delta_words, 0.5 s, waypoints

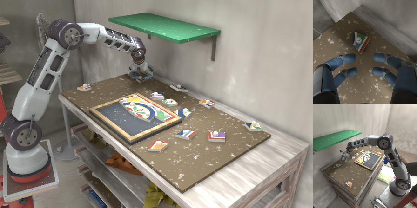R -81 635 1546, 6 82 56, 100 0 -10, 35, tips 18 -25 131, 18 25 131, -18 25 131, -18 -25 130. Base. Camera 712, 0 47 88, 100 0 0

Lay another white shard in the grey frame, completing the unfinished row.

R left 10 down 9 away 98 tipaway 7 tipright 1 open 1t500499501i500500500m500500500r500500501 B500500500
